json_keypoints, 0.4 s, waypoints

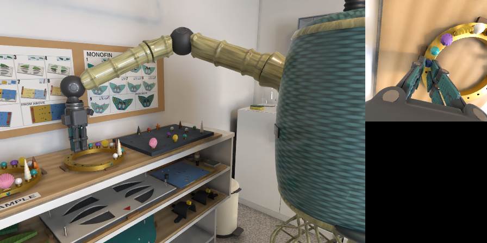R 907 -120 872, 0 0 -100, -87 49 0, 15. Base. Camera 332 661 1162, 19 -96 -21, -98 -20 0
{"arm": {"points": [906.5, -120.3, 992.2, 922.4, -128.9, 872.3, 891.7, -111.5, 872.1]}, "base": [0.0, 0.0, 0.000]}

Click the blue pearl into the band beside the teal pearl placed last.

{"arm": {"points": [907.0, -120.4, 988.2, 915.9, -125.2, 868.2, 898.2, -115.2, 868.2]}, "base": [0.0, 0.0, -0.001]}
